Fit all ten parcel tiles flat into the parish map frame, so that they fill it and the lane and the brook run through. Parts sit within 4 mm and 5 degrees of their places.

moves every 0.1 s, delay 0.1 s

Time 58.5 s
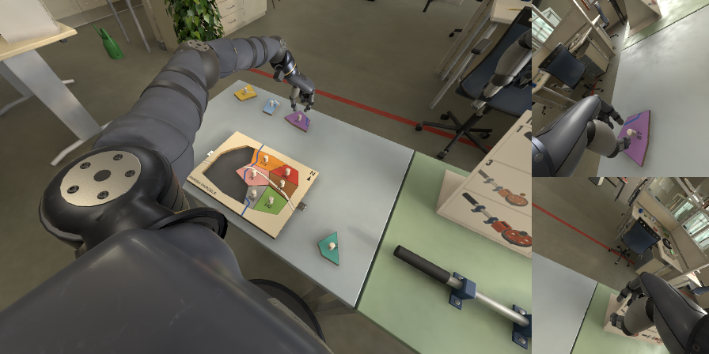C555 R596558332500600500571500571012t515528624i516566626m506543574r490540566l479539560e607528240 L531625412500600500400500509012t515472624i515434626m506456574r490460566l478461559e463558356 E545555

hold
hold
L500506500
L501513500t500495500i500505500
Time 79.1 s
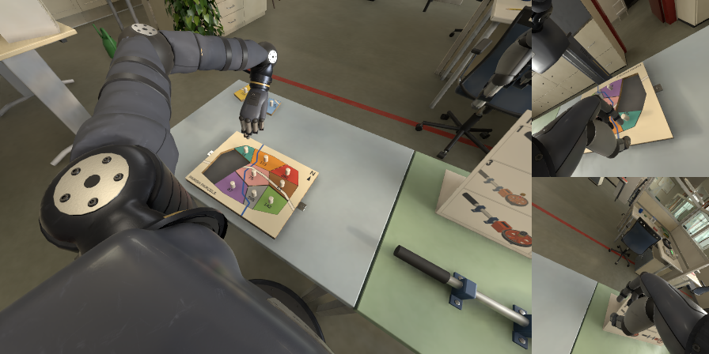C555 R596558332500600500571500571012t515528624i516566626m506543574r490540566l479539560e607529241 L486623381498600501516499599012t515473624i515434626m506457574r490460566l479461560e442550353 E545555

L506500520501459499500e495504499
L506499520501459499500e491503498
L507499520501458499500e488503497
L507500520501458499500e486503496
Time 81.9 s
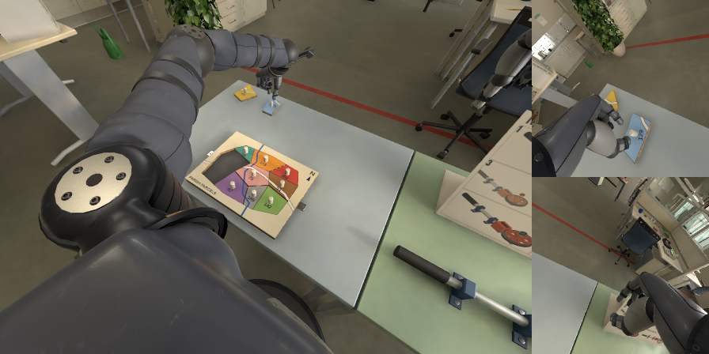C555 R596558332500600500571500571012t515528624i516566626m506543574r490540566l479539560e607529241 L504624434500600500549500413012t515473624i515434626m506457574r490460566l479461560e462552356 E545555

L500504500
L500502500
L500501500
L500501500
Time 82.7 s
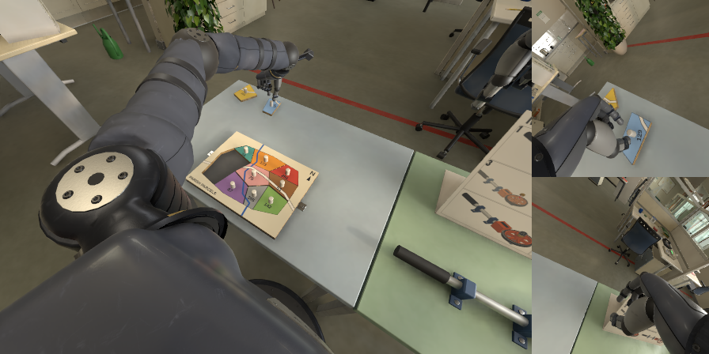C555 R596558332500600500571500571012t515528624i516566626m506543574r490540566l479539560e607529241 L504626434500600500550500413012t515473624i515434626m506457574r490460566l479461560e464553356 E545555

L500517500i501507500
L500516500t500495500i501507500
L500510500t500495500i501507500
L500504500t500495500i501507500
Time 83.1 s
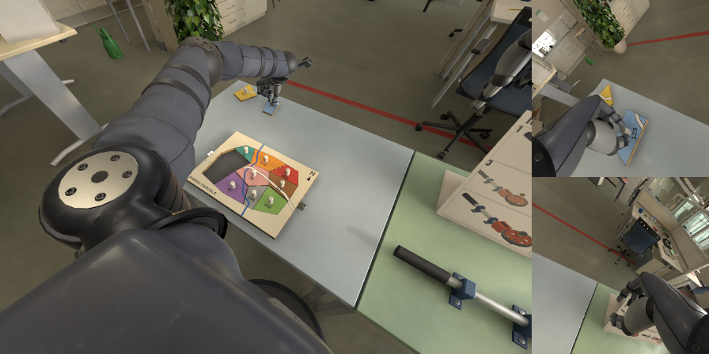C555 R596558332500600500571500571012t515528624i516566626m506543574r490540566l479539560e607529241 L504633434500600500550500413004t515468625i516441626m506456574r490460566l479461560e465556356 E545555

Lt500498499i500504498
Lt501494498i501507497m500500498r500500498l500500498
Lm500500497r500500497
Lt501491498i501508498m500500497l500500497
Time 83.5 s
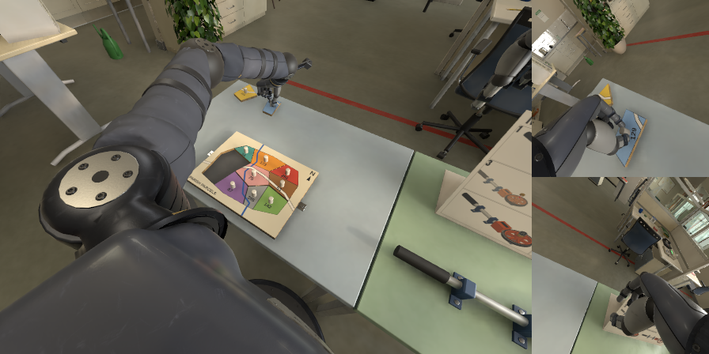C555 R596558332500600500571500571012t515528624i516566626m506543574r490540566l479539560e607529241 L504633434500600500550500413003t515467624i516443626m506456573r490460565l479461558e465557356 E545555

Lt501492498m500500497r500500497
L500495500m500500497r500500497l501499498
L499490499m500500497l501499498
L499482498500501500500
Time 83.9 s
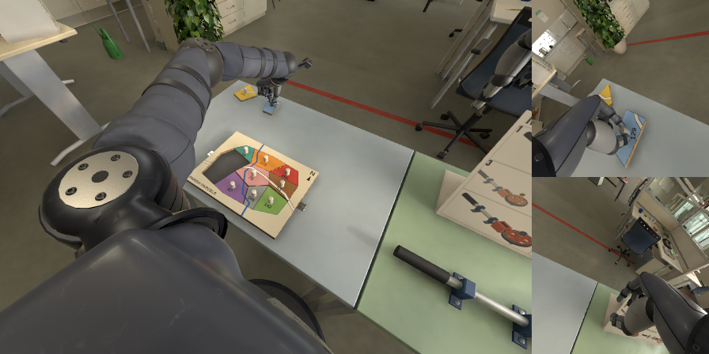C555 R596558332500600500571500571012t515528624i516566626m506543574r490540566l479539560e607529240 L504631434500600500550500413003t515467624i516443626m506456569r490460561l479460555e464556356 E545555

L498477495500504500500m500500497r500499498l500499498
Re500501500 L495477487500510500500e470481499
L491480478500517500500e456481496
L485486468500526500500e441487491
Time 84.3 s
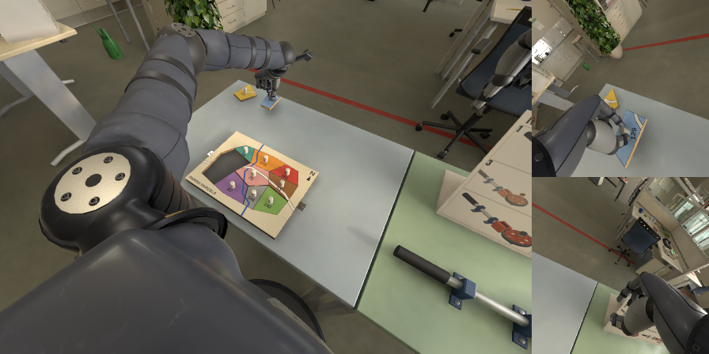C555 R596558332500600500571500571012t515528624i516566626m506543574r490540566l479539560e607529241 L502622429500600501537501407003t515467624i516443626m506456566r490459559l478459554e452548355 E545555

L482491459499533500500
L480496453499537500500
L480499451499538500500
L480500451499539499500
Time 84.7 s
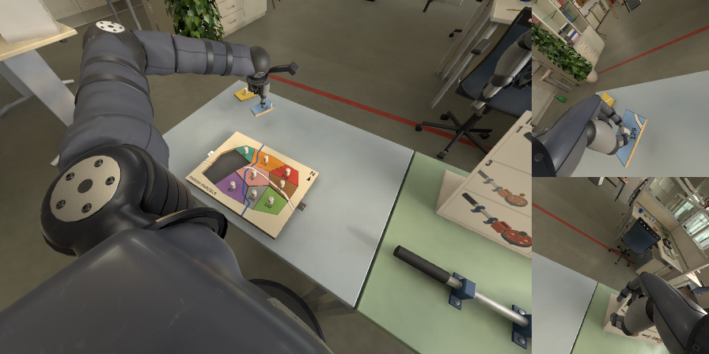C555 R596558332500600500571500571012t515528624i516566626m506543574r490540566l479539560e607530241 L494620410499600500486500401003t515467624i516443626m506456566r490459559l478459554e423549346 E545555

L479500451499540499500
L479500451500540500500
L479500451500539500500e459516460
L479500451499539500500e465516461
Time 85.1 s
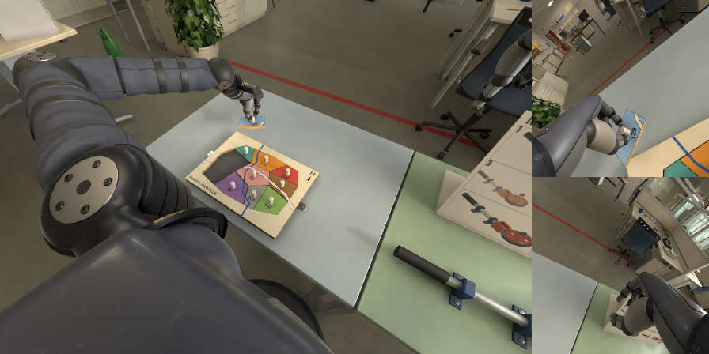C555 R596558332500600500571500571012t515528624i516566626m506543574r490540566l479539560e607530241 L485620389499600501434500425003t515467624i516443626m506456566r490459559l478459554e402555329 E545555

L479500452499540500500e471514463
L480500454499539499500e478510468
L481501456499536499500e484510473
L485504464499529500500e489509480
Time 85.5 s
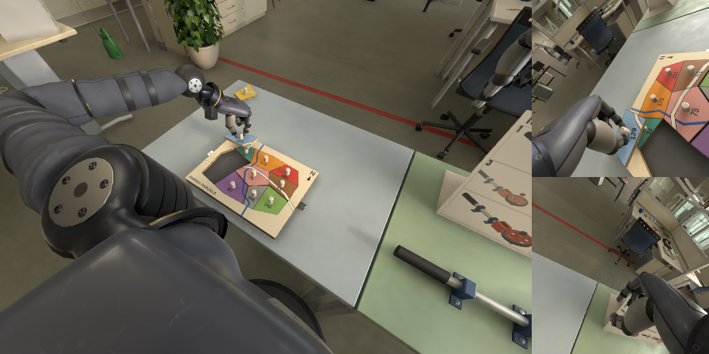C555 R596557332500600500571500571012t515528624i516566626m506543574r490540566l479539560e607529241 L477620369500600501404500471003t515467624i516443626m506456566r490459559l478459554e392560315 E545555

L488508473499522500500
L492511484499514500500
L496513492499507500500
L499512498
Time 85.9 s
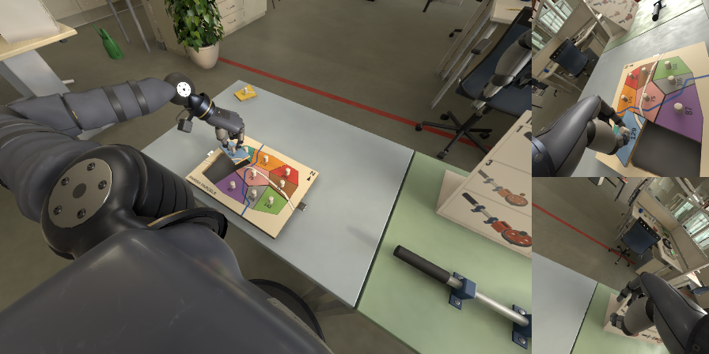C555 R596558332500600500571500571012t515528624i516566626m506543574r490540566l479539560e607529241 L473624361500600501400500494003t515467624i516443626m506456566r490459559l478459554e390562311 E545555

L499509500499501501500
L500505500
L500503500
hold
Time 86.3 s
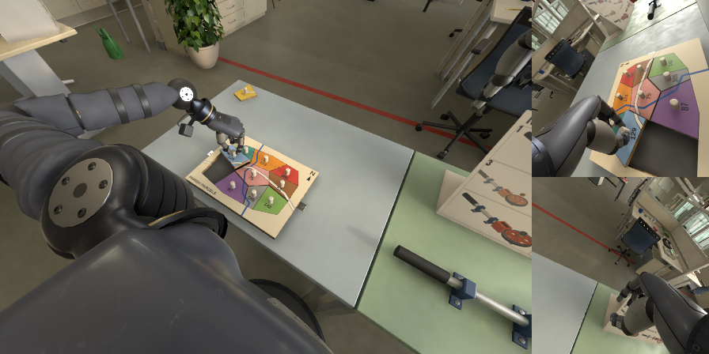C555 R596558332500600500571500571012t515528624i516566626m506543574r490540566l479539560e607529241 L473627361500600500400500495003t515467624i516443626m506456566r490459559l478459554e391561312 E545555

hold
hold
L500500499500501498500
L500500499500503497500
L499501500500503498500
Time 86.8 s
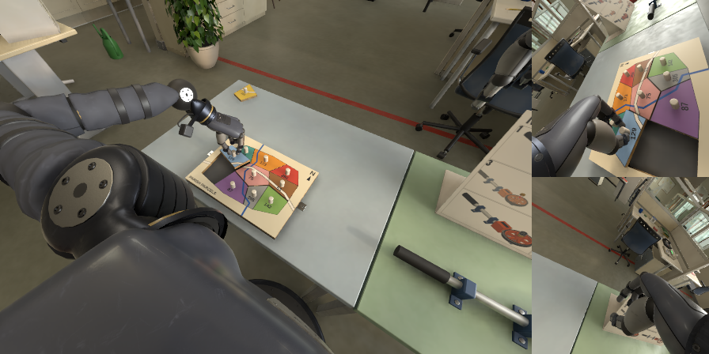C555 R596558332500600500571500571012t515528624i516566626m506543574r490540566l479539560e607529241 L473627361501600500400501496003t515467624i516443626m506456566r490459559l478459554e391562312 E545555

L500502500500502499500
L500503499
L500503499
L500504500
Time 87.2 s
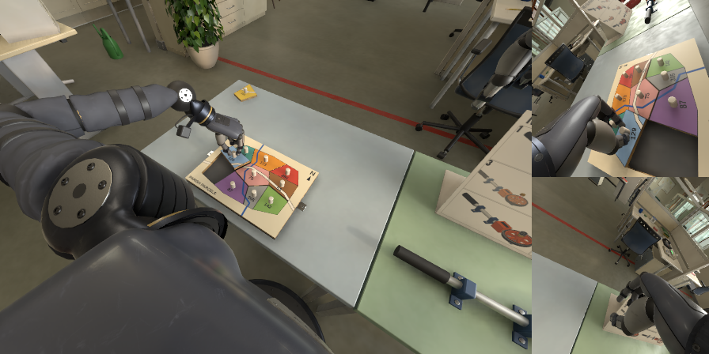C555 R596558332500600500571500571012t515528624i516566626m506543574r490540566l479539560e607529241 L473628360503600500400503498003t515467624i516443626m506456566r490459559l478459554e391562312 E545555

L500505500
L500505500
L500504500
L501503501
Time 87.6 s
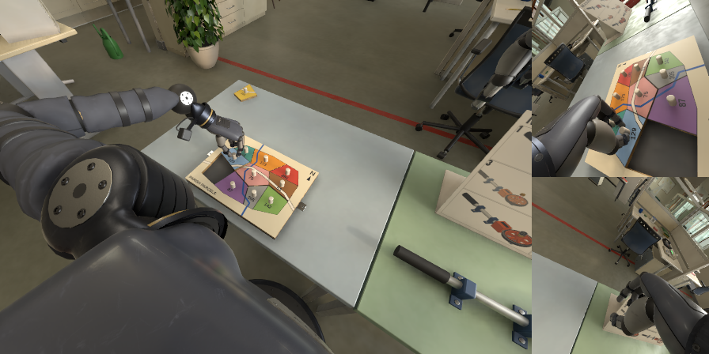C555 R596558332500600500571500571012t515528624i516566626m506543574r490540566l479539560e607529241 L473630361503600500400503498003t515467624i516443626m506456566r490459559l478459554e391562313 E545555

L502502501t501495499i501506498r500499499
L502500501t500498500i500502500r500499500
Lt500501500i500499500r500501500
Lt500502500i500498500r500501500
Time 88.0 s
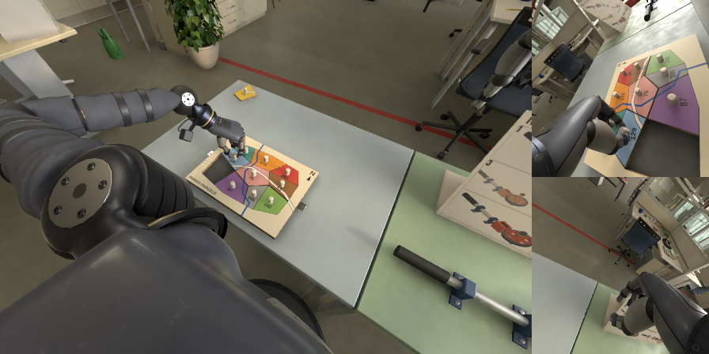C555 R596558332500600500571500571012t515528624i516566626m506543574r490540566l479539560e607530241 L474631361503600500400503498004t515468625i516442626m506456566r490459559l478459554e392561314 E545555

Lt500503499i500496499
L500499500t500504500i499495500
Lt500505500i499492500m500501503r500500502l500500502
Lt500502500i499494500m500502504
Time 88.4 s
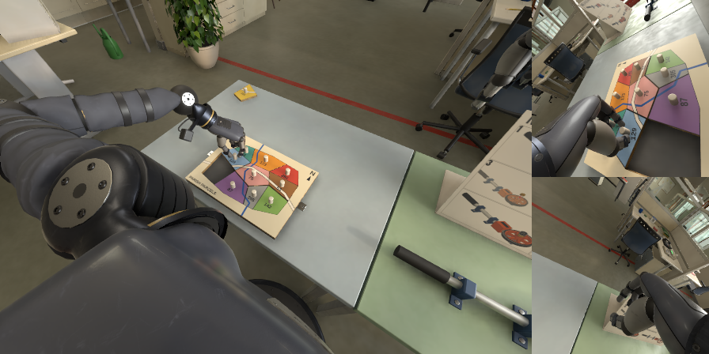C555 R596558332500600500571500571012t515528624i516566626m506543574r490540566l479539560e607529241 L474631361503600500400503498009t515471624i515438626m506456566r490460559l478459553e391561314 E545555

Lm500502504l501502503
Lm500501503r500500502l501502503
L500496500m500500502r500500502
L501491500i500501500m500500502r500500502l500500502
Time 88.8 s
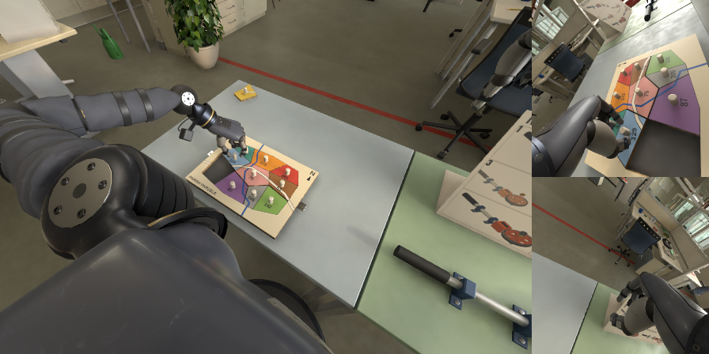C555 R596558332500600500571500571012t515528624i516566626m506543574r490540566l479539560e607529241 L474630361503600500400503498012t515473624i515433626m507458571r490460562l479461557e391561313 E545555

L505485498500498500500m500499502r500500502l500500502
L510482496500496500500r500500502
L519484493500492500500r500500502
L529483490500489501500m500499501r500500502e504497508
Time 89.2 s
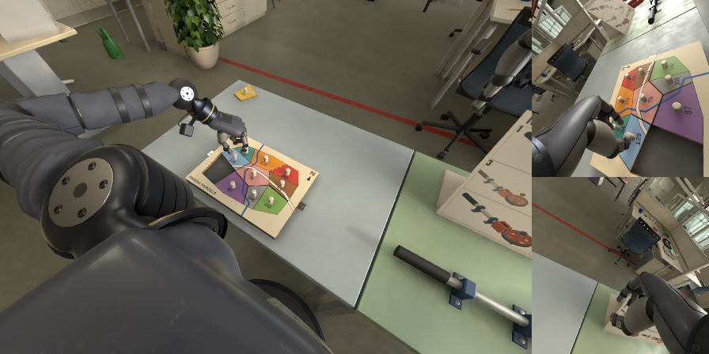C555 R596558332500600500571500571012t515528624i516566626m506543574r490540566l479539560e607529241 L477624360503600500400503494012t515473624i515434626m507458573r490460565l479461559e391560313 E545555

L538466488500486501500e508496514
L543448486500483501500e512494520
L544454484499482501500
L544469485499482500500
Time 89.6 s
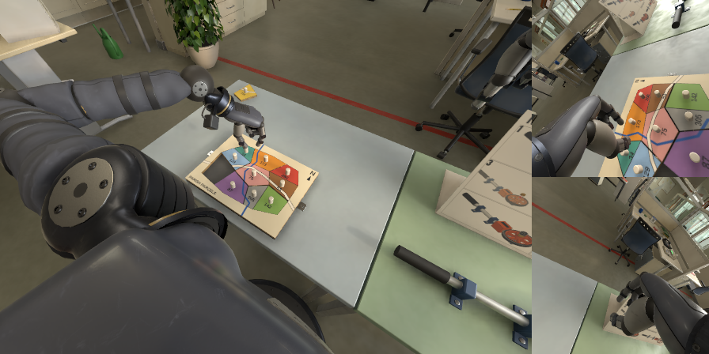C555 R596557332500600500571500571012t515528624i516566626m506543574r490540566l479539560e607529241 L493608355501600501404501472012t515473624i515434626m507457574r490460566l479461559e396557322 E545555

L540481487500483500500
L534487489500486500500
L524492492499490500500
L515495495499494500500
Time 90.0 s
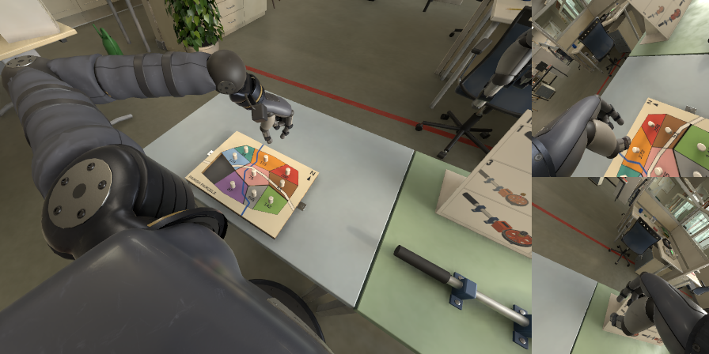C555 R596557332500600500571500571012t515528624i516566626m506543574r490540566l479539560e607529241 L509600350500600501412500452012t515473624i515434626m507457574r490460566l479461559e407552335 E545555

L506498497500497500500
hold
L500500500
hold
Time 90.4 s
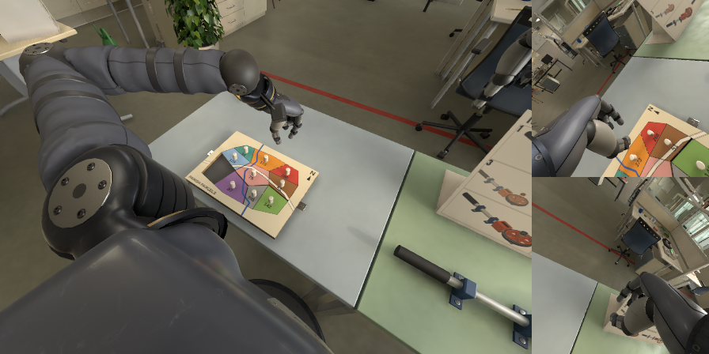C555 R596557332500600500571500571012t515528624i516566626m506543574r490540566l479539560e607529241 L512599349500600500414500448012t515473624i515434626m507457574r490460566l479461559e410551336 E545555

hold
B500500505
B500500514
B500500524
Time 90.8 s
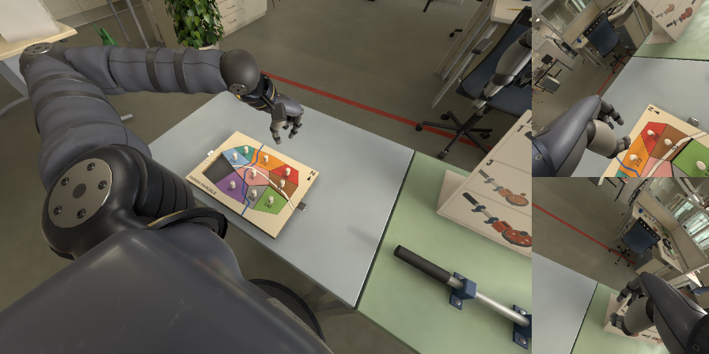C555 R596557332500600500571500571012t515528624i516566626m506543574r490540566l479539560e607529242 L512599349500600500414500448012t515473624i515434626m507457574r490460566l479461559e408551336 E545555

L498500500 B500500534
R498500501 B500500543
B500500551
B500500558
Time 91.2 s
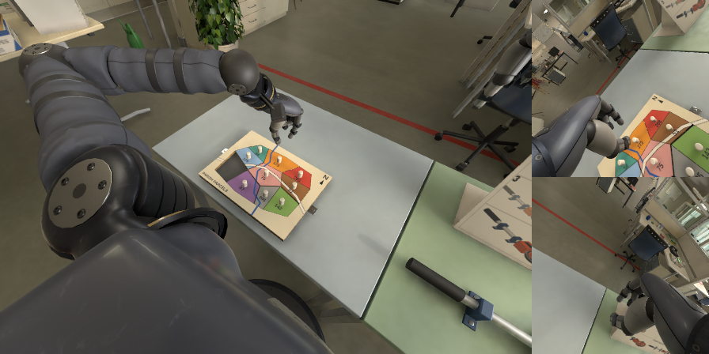C555 R596557332500600500571500571012t515528624i516566626m506543574r490540566l479539560e606529243 L511599349500600500414500448012t515473624i515434626m507457574r490460566l479461559e407551335 E545555

L499500500 B500500565
B500500571
R499499500 B500500575
B500500579
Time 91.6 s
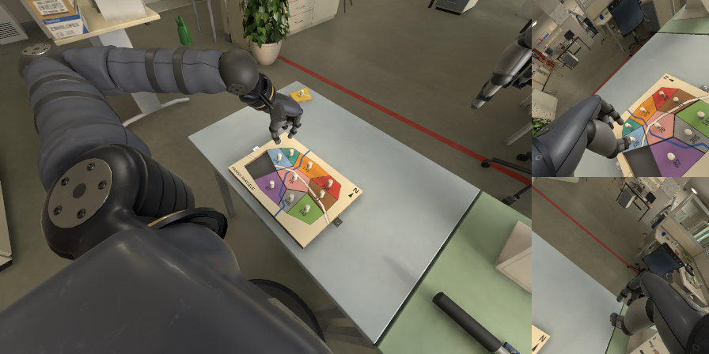C555 R596557332500600500571500571012t515528624i516566626m506543574r490540566l479539560e606529244 L511599349500600500414500448012t515473624i515434626m507457574r490460566l479461559e406551334 E545555

L499499500500499500500 B500500581
B500500582
B500500581
B500500580
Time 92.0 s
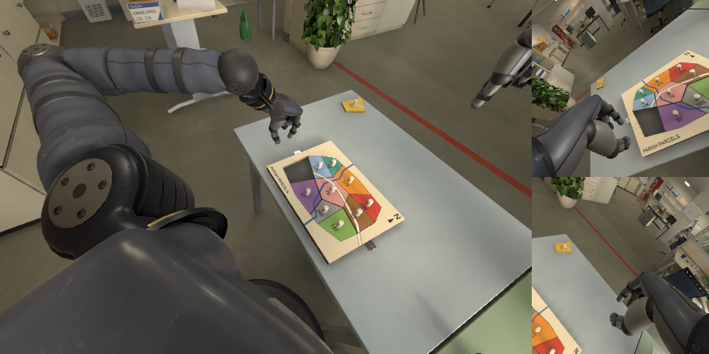C555 R596557332500600500571500571012t515528624i516566626m506543574r490540566l479539560e606529244 L511599349500600500415500448012t515473624i515434626m507457574r490460566l479461559e405551333 E545555

R500500500 B500500578
B500500574
B500500569
L501500499 B500500563
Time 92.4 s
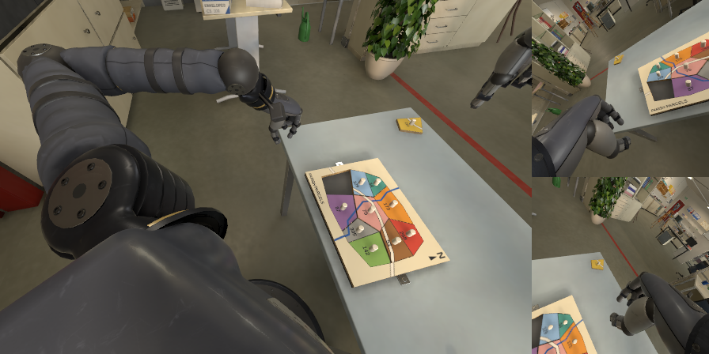C555 R596557332500600500571500571012t515528624i516566626m506543574r490540566l479539560e606529244 L511599349500600500415500448012t515473624i515434626m507457574r490460566l479461559e406551334 E545555

B500500556
R501500499 B500500547
L501500500 B500500538
B500500530
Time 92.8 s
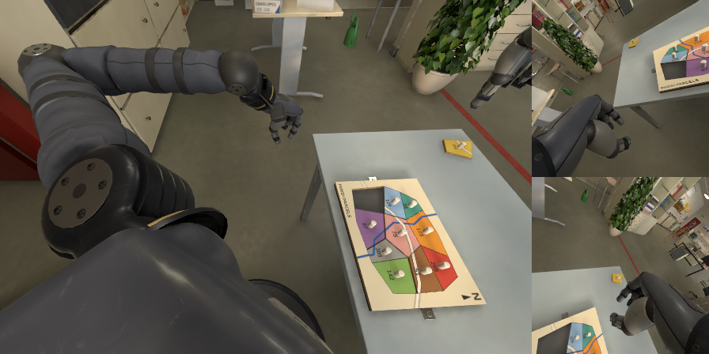C555 R596557332500600500571500571012t515528624i516566626m506543574r490540566l479539560e607529242 L511599349500600500415500448012t515473624i515434626m507457574r490460566l479461559e408551335 E545555

R501500498 B500500521
L501500500500501500500 B500500510
R502500499
L501499499 B500500501
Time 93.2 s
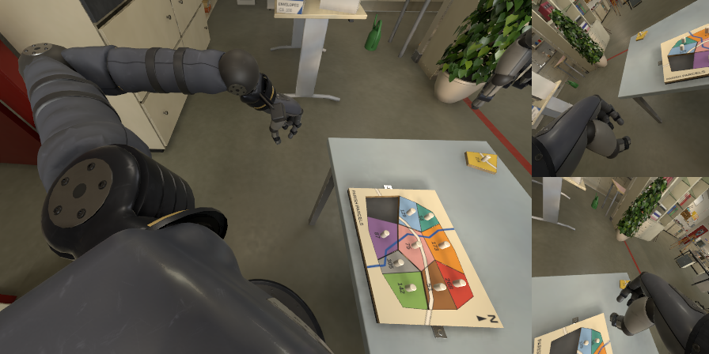C555 R596557332500600500571500571012t515528624i516566626m506543574r490540566l479539560e607529241 L511599349500600500414500448012t515473624i515434626m507457574r490460566l479461559e410551336 E545555

B500500503
R499499500 B500500505
L500500500 B500500506
B500500508
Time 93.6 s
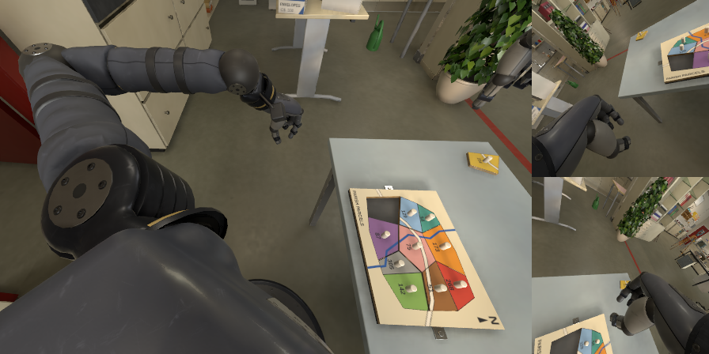C555 R596557332500600500571500571012t515528624i516566626m506543574r490540566l479539560e607529241 L511599349500600500414500448012t515473624i515434626m507457574r490460566l479461559e409551336 E545555

B500500509
B500500510
B500500512
B500500513
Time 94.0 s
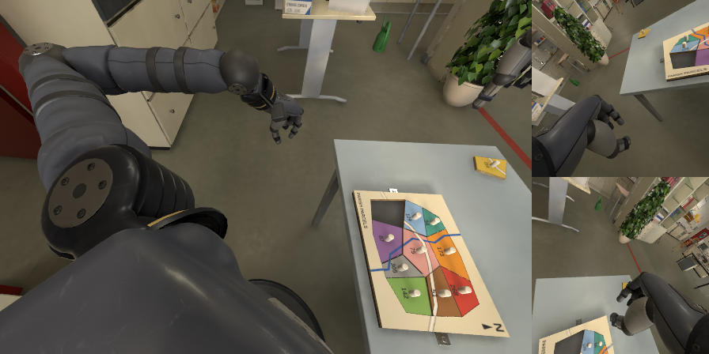C555 R596557332500600500571500571012t515528624i516566626m506543574r490540566l479539560e607529241 L512599349500600500414500448012t515473624i515434626m507457574r490460566l479461559e409551336 E545555

B500500514
B500500515
B500500516
B500500516
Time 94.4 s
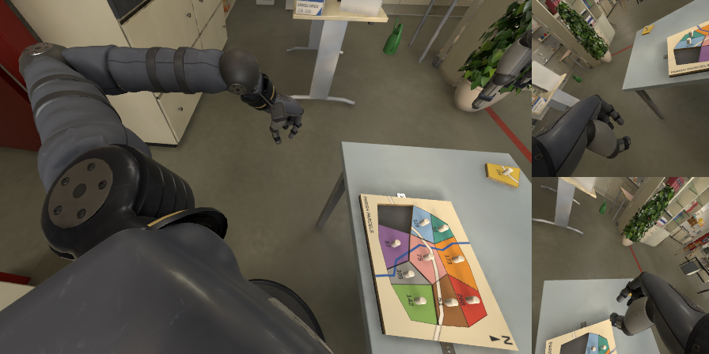C555 R596557332500600500571500571012t515528624i516566626m506543574r490540566l479539560e607529241 L512599349500600500414500448012t515473624i515434626m507457574r490460566l479461559e409551336 E545555

B500500517
B500500517
B500500518
B500500518
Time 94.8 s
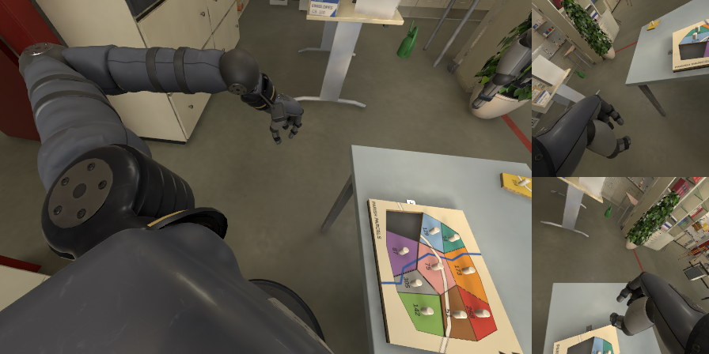C555 R596557332500600500571500571012t515528624i516566626m506543574r490540566l479539560e607529242 L512599349500600500414500448012t515473624i515434626m507457574r490460566l479461559e409551336 E545555

B500500518
B500500518
B500500518
B500500517
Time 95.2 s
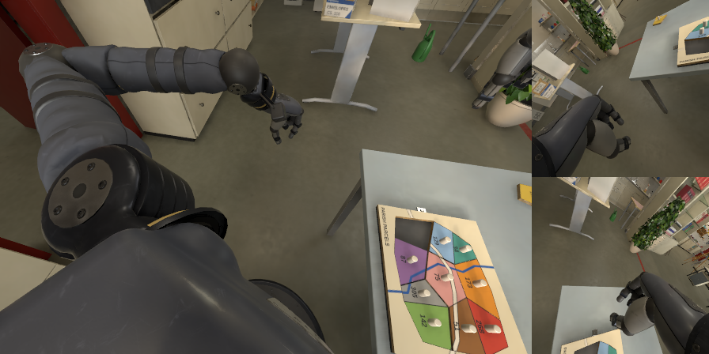C555 R596557332500600500571500571012t515528624i516566626m506543574r490540566l479539560e607529241 L512599349500600500414500448012t515473624i515434626m507457574r490460566l479461559e409551336 E545555

B500500516
B500500516
B500500516
B500500515
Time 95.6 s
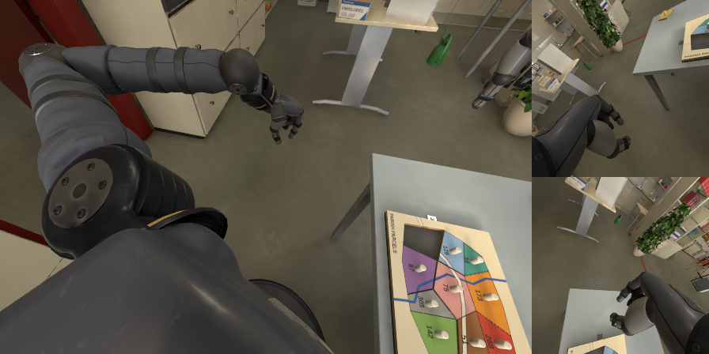C555 R596557332500600500571500571012t515528624i516566626m506543574r490540566l479539560e607529241 L512599349500600500414500448012t515473624i515434626m507457574r490460566l479461559e409551336 E545555

B500500513
B500500512
B500500511
B500500510
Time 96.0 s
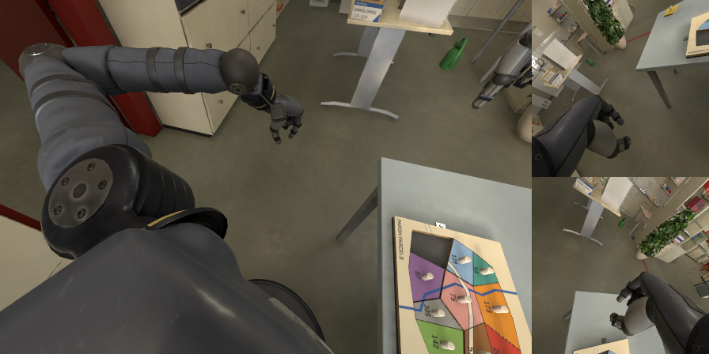C555 R596557332500600500571500571012t515528624i516566626m506543574r490540566l479539560e607529241 L512599349500600500414500448012t515473624i515434626m507457574r490460566l479461559e409551336 E545555

B500500508
B500500507
B500500506
B500500504
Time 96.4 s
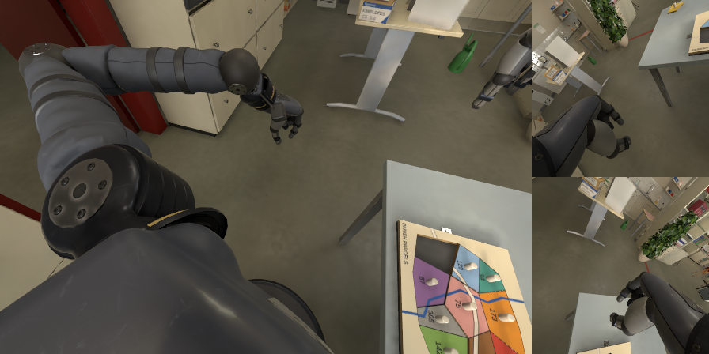C555 R596557332500600500571500571012t515528624i516566626m506543574r490540566l479539560e607529241 L512599349500600500414500448012t515473624i515434626m507457574r490460566l479461559e409551336 E545555

B500500503
hold
hold
hold
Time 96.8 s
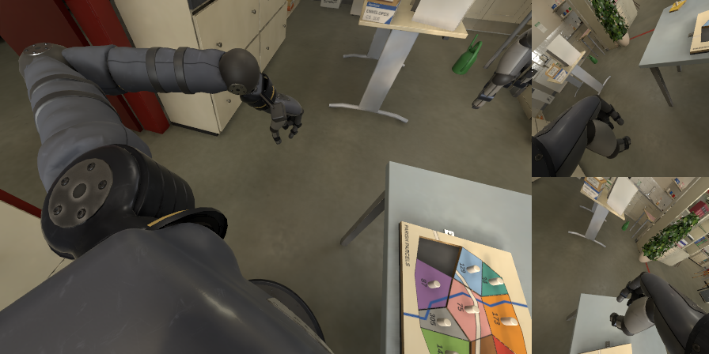C555 R596557332500600500571500571012t515528624i516566626m506543574r490540566l479539560e607529241 L512599349500600500414500448012t515473624i515434626m507457574r490460566l479461559e409551336 E545555

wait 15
B499500499
B493500490
B482500473
R500498497 L500499498 B470501455
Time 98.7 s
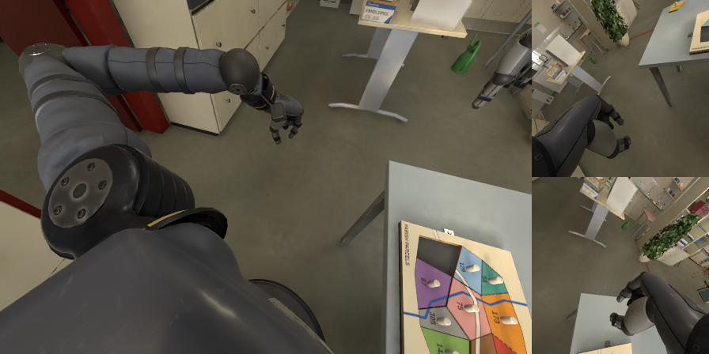C555 R596558332500600500571500571012t515528624i516566626m506543574r490540566l479539560e606529237 L511600348500600500414500448012t515473624i515434626m507457574r490460566l479461559e410551335 E545555

R500497495 B461502442
L500498497 B457502437
B458502440
R499501501 L500500501 B464502448
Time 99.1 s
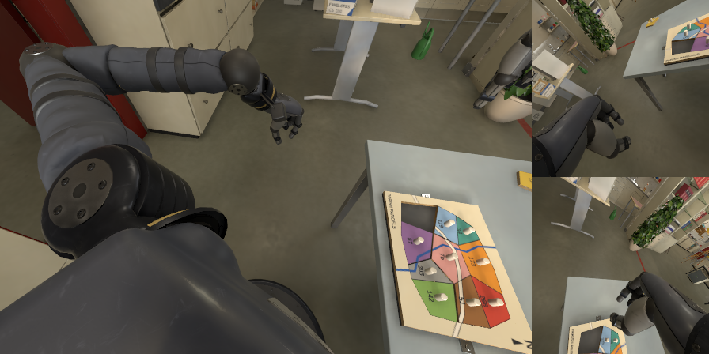C555 R596557332500600500571500571012t515528624i516566626m506543574r490540566l479539560e606529237 L512599349500600500414500448012t515473624i515434626m507457574r490460566l479461559e411551337 E545555

B474501462
R501501502 B487501482
R500501504 L499501502 B497500502
R499502504 L499502503 B501500520
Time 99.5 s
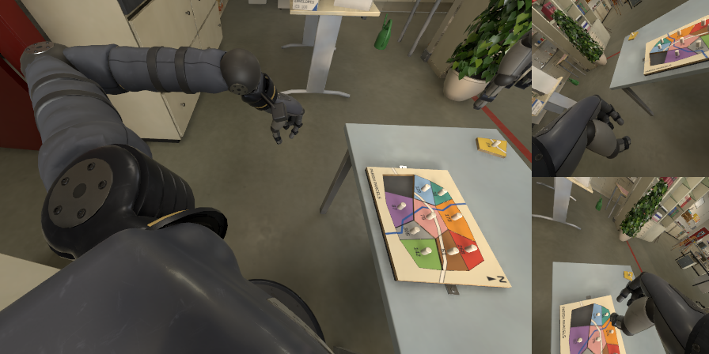C555 R597557332500600500571500571012t515528624i516566626m506543574r490540566l479539560e607529242 L512599349500600500414500448012t515473624i515434626m507457574r490460566l479461559e409551337 E545555

B501500536
R498499500 L498500500 B500500550
R498498500 B500500561
R498499501 L498500500 B500500568
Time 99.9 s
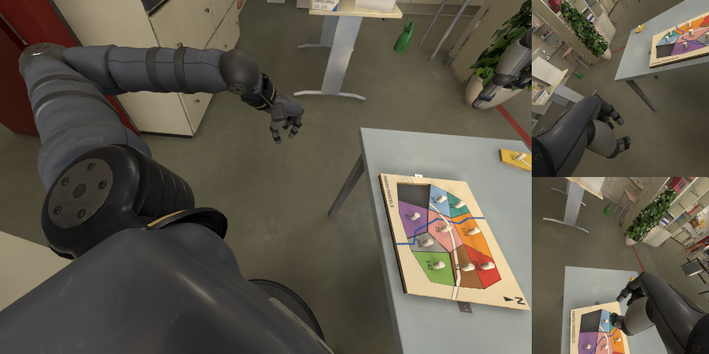C555 R596557332500600500571500571012t515528624i516566626m506543574r490540566l479539560e606529244 L511599349500600500414500448012t515473624i515434626m507457574r490460566l479461559e406551334 E545555

B500500570
B500500568
B500500562
B500500552
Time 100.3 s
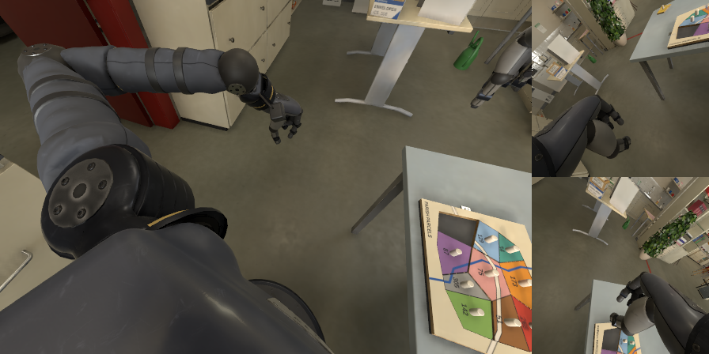C555 R596557332500600500571500571012t515528624i516566626m506543574r490540566l479539560e606529244 L511599349500600500414500448012t515473624i515434626m507457574r490460566l479461559e407551334 E545555

R501500499 B500500538
B500500523
R502500498 L502499499 B502500508
R502500498 L503499499 B511500500
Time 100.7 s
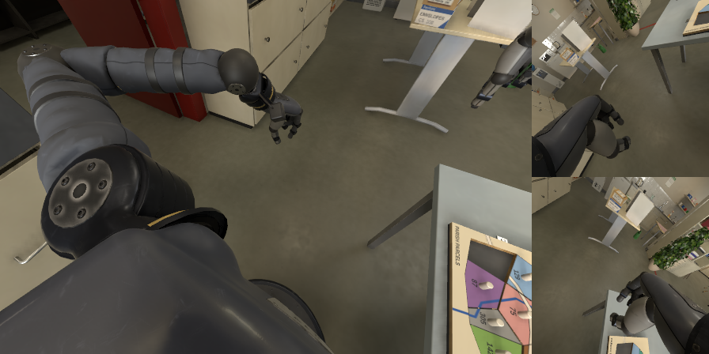C555 R596557332500600500571500571012t515528624i516566626m506543574r490540566l479539560e607529241 L511599349500600500414500448012t515473624i515434626m507457574r490460566l479461559e410551336 E545555

B525500498
B539500499
L502503503 B550500499
R502502502 B558500499
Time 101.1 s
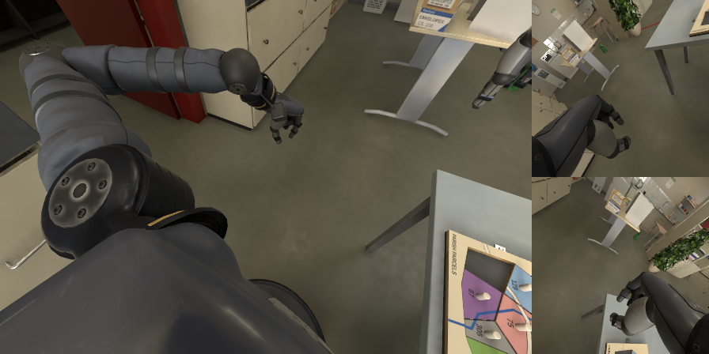C555 R596557332500600500571500571012t515528624i516566626m506543574r490540566l479539560e610529243 L512599349500600500414501448012t515473624i515434626m507457574r490460566l479461559e412551339 E545555

B560500499
B558500499
B552500499
B543500499
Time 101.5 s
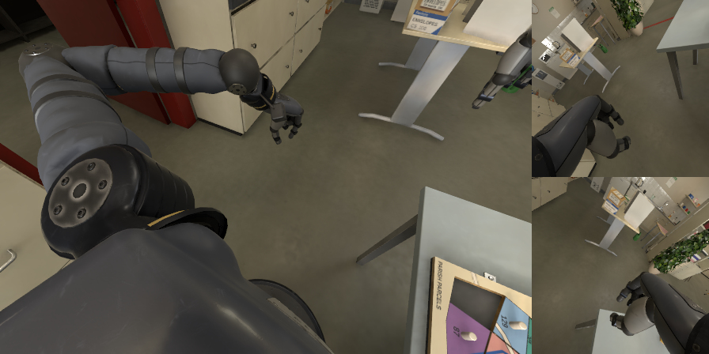C555 R596557332500600500571500571012t515528624i516566626m506543574r490540566l479539560e609529242 L511599349500600500414500448012t515473624i515434626m507457574r490460566l479461559e411551338 E545555

B530500499
B515500500
hold
hold
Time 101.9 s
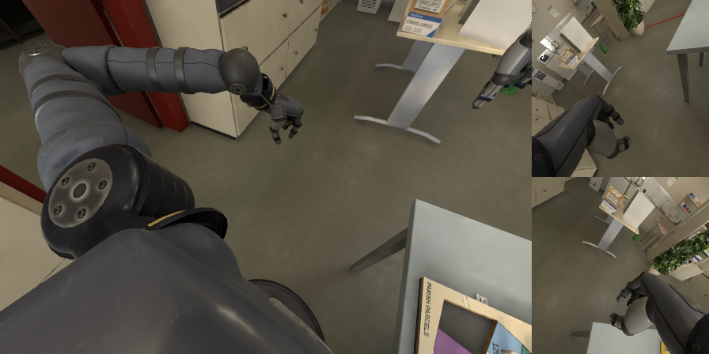C555 R596558332500600500571501571012t515528624i516566626m506543574r490540566l479539560e606529240 L511600348500600500414500448012t515473624i515434626m507457574r490460566l479461559e409551336 E545555

hold
hold
hold
hold
